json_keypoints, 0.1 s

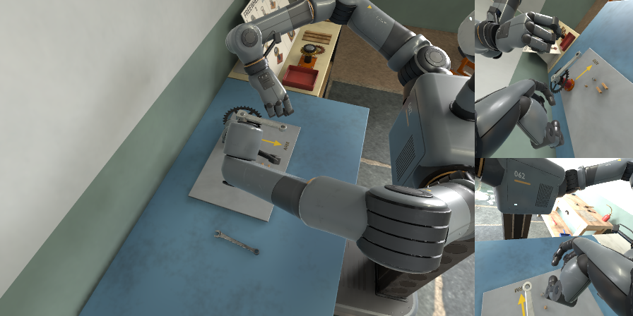R 457 -83 1049, -14 -18 -97, -63 78 -5, 9, tips 18 28 108, 26 64 109, 6 44 75, -13 40 67. L 560 61 1012, 33 -3 -94, -9 99 -7, 17, tips 17 -23 107, 26 -70 109, 6 -44 75, -13 -40 66. Camera 402 590 1682, 16 -59 -79, -97 -23 -3
{"right": {"points": [474.1, -61.9, 1166.3, 466.3, -94.5, 1050.2, 448.1, -71.8, 1048.7], "thumb": [17.6, 28.4, 107.7], "index": [25.5, 64.2, 108.7], "middle": [5.6, 44.0, 74.5], "ring": [-13.1, 40.3, 66.6]}, "left": {"points": [520.3, 64.4, 1124.6, 558.6, 79.0, 1010.3, 562.0, 42.1, 1012.8], "thumb": [17.2, -23.3, 107.4], "index": [26.1, -69.7, 108.5], "middle": [5.6, -44.2, 74.7], "ring": [-13.1, -40.4, 66.2]}}

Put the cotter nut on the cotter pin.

{"right": {"points": [489.0, -40.7, 1129.3, 481.2, -73.3, 1013.2, 462.9, -50.5, 1011.7], "thumb": [17.6, 27.6, 107.0], "index": [25.4, 64.3, 108.6], "middle": [5.6, 43.8, 74.0], "ring": [-13.3, 39.8, 66.1]}, "left": {"points": [521.1, 64.7, 1124.2, 559.2, 79.6, 1009.9, 562.7, 42.0, 1012.4], "thumb": [17.2, -23.2, 107.4], "index": [26.0, -69.7, 108.5], "middle": [5.6, -44.1, 74.2], "ring": [-13.2, -40.3, 66.0]}}
